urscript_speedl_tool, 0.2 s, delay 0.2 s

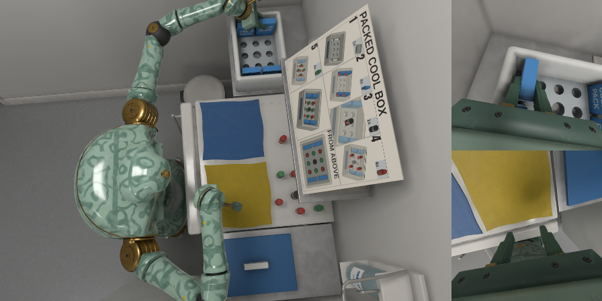R -48 1126 46, 0 100 0, 5 0 -100, 50. L 154 1159 773, 67 74 9, 8 4 -100, 24. Base. Camera 1277, 0 98 21, 100 0 0

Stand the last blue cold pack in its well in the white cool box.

speedl(in_tool([0.000, 0.000, 0.000, 0.00, 0.00, 0.00]), a=5) # right
rq_move(139) # right
speedl(in_tool([-0.011, 0.000, 0.012, 0.00, 0.00, 0.00]), a=5) # left
rq_move(255) # left
set_base([0.000, 0.000, 0.00])
